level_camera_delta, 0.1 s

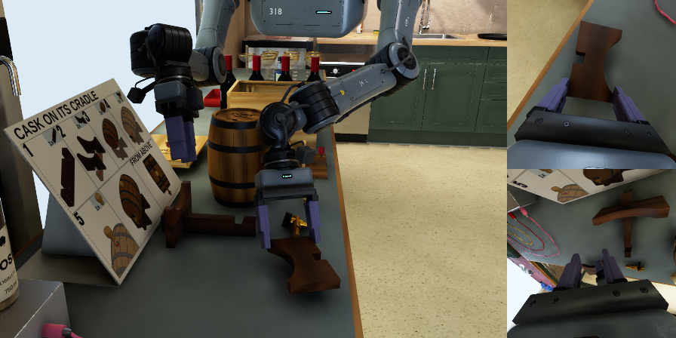R -125 285 812, 15 87 -47, 21 43 88, 40. L 66 414 731, 11 84 -52, -97 -2 -24, 80. Base. Camera 464, 0 36 93, 100 0 0

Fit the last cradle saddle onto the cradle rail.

R502500499500489502500 L495483507496504509490 B500500500
